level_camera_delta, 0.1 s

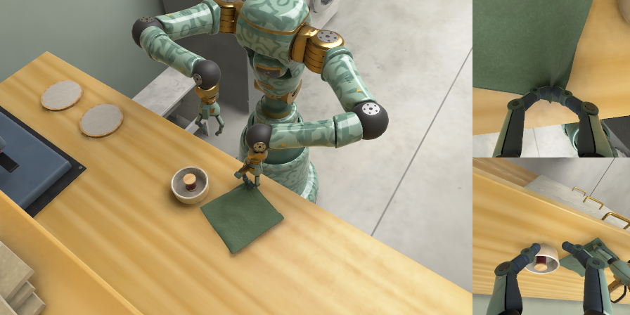R -111 750 593, -5 97 -26, 98 0 -19, 24, tips 0 -18 96, 0 17 97. L -13 830 472, -19 97 -18, -68 1 73, 0, tips 0 6 94, 0 -4 94. Camera 845, -5 83 56, 100 5 0

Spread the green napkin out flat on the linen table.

R500500500500500500499t500500500i500500500 L499484494500500500500t500491495i500512493
